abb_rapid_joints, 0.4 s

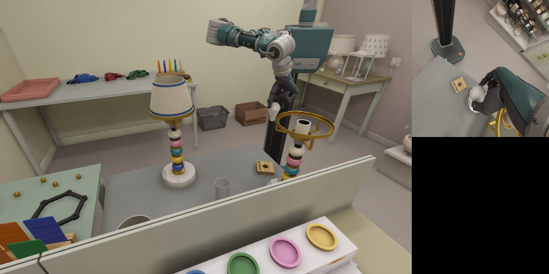R joints 109 54 -110 104 116 -77 -72, 472 -193 342, 15 -30 -94, -40 85 -34, 24, tips 15 19 124, 15 72 125, 7 45 63, -10 43 55, -22 42 51. Torso joints 752. Base. Camera 1248 -399 659, -85 -8 -52, -9 100 -1
MoveAbsJ [109.2,54.5,-109.9,103.9,115.7,-77.3,-71.5], vmax, fine, tool0;
g_MoveTo 24.4;
Set_thumb [14.9,19.1,124.3];
Set_index [15.2,72.1,125.2];
Set_middle [6.8,44.9,62.6];
Set_ring [-9.8,43.1,55.5];
Set_little [-21.8,41.7,50.7];
Set_torso [751.7];
Set_base [0.0,0.0,0.0];

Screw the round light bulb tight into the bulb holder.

MoveAbsJ [113.3,40.8,-104.7,85.6,123.7,-96.4,-103.5], vmax, fine, tool0;
g_MoveTo 8.9;
Set_thumb [16.1,29.1,123.1];
Set_index [16.1,62.8,123.8];
Set_middle [6.8,44.9,62.5];
Set_ring [-9.9,43.3,55.3];
Set_little [-21.5,41.7,50.7];
Set_base [-0.1,-0.1,0.0];
